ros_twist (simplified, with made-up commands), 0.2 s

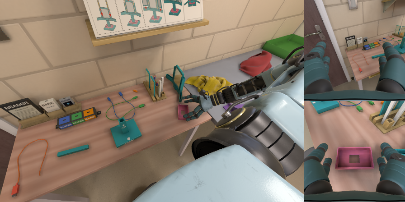R 312 -454 48, 58 59 -56, 71 -70 0, 108, tips 19 -62 131, 19 62 131, -19 62 131, -19 -62 131. L 336 424 295, 84 -54 -7, -54 -83 -16, 112, tips 19 66 131, 19 -66 131, -19 -66 131, -19 66 131. Base. Head -39 50. Camera 111 -49 593, 50 -41 -76, -63 -78 0

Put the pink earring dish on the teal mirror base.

right_twist: {linear: {x: 0.026, y: 0.021, z: -0.040}, angular: {x: 0.00, y: 0.00, z: 0.00}}
right_gripper: {position: 0.108}
right_thumb: {thumb_x: 0.000, thumb_y: 0.000, thumb_z: 0.000}
right_index: {index_x: 0.000, index_y: 0.000, index_z: 0.000}
right_middle: {middle_x: 0.000, middle_y: 0.000, middle_z: 0.000}
right_ring: {ring_x: 0.000, ring_y: 0.000, ring_z: 0.000}
left_twist: {linear: {x: 0.000, y: 0.000, z: 0.000}, angular: {x: 0.00, y: 0.00, z: 0.00}}
left_gripper: {position: 0.112}
left_thumb: {thumb_x: 0.000, thumb_y: 0.000, thumb_z: 0.000}
left_index: {index_x: 0.000, index_y: 0.000, index_z: 0.000}
left_middle: {middle_x: 0.000, middle_y: 0.000, middle_z: 0.000}
left_ring: {ring_x: 0.000, ring_y: 0.000, ring_z: 0.000}
cmd_vel: {linear: {x: 0.000, y: 0.000}, angular: {z: 0.00}}
head: {pan: 0.00, tilt: 0.00}
